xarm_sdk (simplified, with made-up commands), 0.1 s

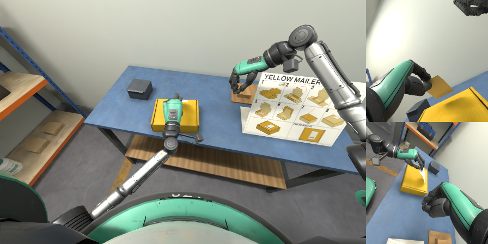R 500 -196 251, -1 0 -100, 35 94 0, 0, tips 15 41 124, 22 51 126, 4 50 125, -13 51 122, -27 53 109. L 510 37 171, 88 -1 -47, -47 -1 -88, 0, tips 15 -42 124, 23 -53 125, 7 -53 125, -10 -43 56, -22 -42 51. Base. Head 2 52. Camera 89 2 599, 58 2 -81, 4 -100 0
right.set_servo_cartesian([499.8, -196.1, 251.4, 180.0, -0.5, 159.3])
right.set_gripper_position(0)
right.move_thumb(15.0, 41.4, 123.9)
right.move_index(21.6, 51.3, 125.5)
right.move_middle(3.9, 49.7, 124.8)
right.move_ring(-12.6, 51.0, 121.7)
right.move_little(-27.0, 53.0, 109.4)
left.set_servo_cartesian([509.8, 37.1, 171.1, -118.1, -0.7, -90.3])
left.set_gripper_position(0)
left.move_thumb(14.9, -41.5, 123.7)
left.move_index(23.1, -52.5, 125.2)
left.move_middle(6.5, -53.4, 124.8)
left.move_ring(-10.4, -43.1, 56.0)
left.move_little(-22.0, -42.0, 50.9)
base.move(0.0, 0.0, 0.0)
head.move(2.0, 52.3)

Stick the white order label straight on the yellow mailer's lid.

right.set_servo_cartesian([520.7, -162.1, 213.1, 179.8, 0.0, 163.3])
right.move_thumb(15.2, 44.6, 122.9)
right.move_index(21.0, 47.8, 124.2)
right.move_middle(4.0, 48.5, 124.2)
right.move_ring(-12.6, 51.2, 121.7)
right.move_little(-27.1, 53.7, 109.4)
left.set_servo_cartesian([510.0, 37.3, 171.3, -118.1, -0.7, -90.3])
left.set_gripper_position(5)
left.move_thumb(15.2, -48.7, 121.3)
left.move_index(22.0, -47.3, 123.2)
left.move_middle(5.9, -50.2, 123.5)
left.move_ring(-10.7, -42.6, 55.8)
left.move_little(-21.5, -41.6, 51.3)
